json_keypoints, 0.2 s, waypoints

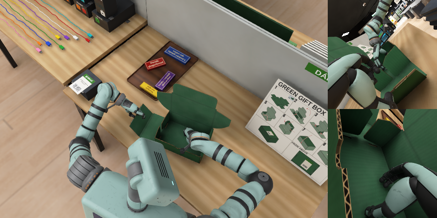R 499 16 15, 1 0 -100, 73 69 1, 52, tips 12 6 104, 17 72 105, 4 69 105. L 465 267 73, 3 -44 -90, -4 90 -44, 29, tips 13 -12 90, 13 -70 92, 5 -37 62. Base. Camera -116 -202 1356, 45 26 -85, 48 -88 -1
{"right": {"points": [497.6, 15.2, 134.5, 472.5, -9.3, 14.2, 524.8, 40.3, 14.8], "thumb": [11.8, 5.7, 104.1], "index": [17.3, 71.8, 105.3], "middle": [3.6, 69.1, 105.0]}, "left": {"points": [461.6, 319.5, 180.8, 463.8, 288.8, 62.3, 465.9, 244.9, 83.8], "thumb": [13.1, -11.8, 90.1], "index": [12.6, -69.8, 91.6], "middle": [5.2, -36.7, 62.0]}, "base": [0.0, 0.0, 0.000]}

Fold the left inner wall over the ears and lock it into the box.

{"right": {"points": [498.9, 15.1, 124.9, 477.9, -4.6, 5.0, 518.9, 34.4, 4.8], "thumb": [12.8, 15.7, 104.1], "index": [17.3, 63.8, 105.3], "middle": [3.6, 67.1, 105.0]}, "left": {"points": [464.8, 306.0, 179.2, 466.2, 270.4, 62.1, 468.4, 228.3, 84.7], "thumb": [11.9, -12.9, 89.6], "index": [12.4, -69.9, 91.6], "middle": [4.5, -36.8, 61.7]}, "base": [0.0, -0.1, 0.000]}
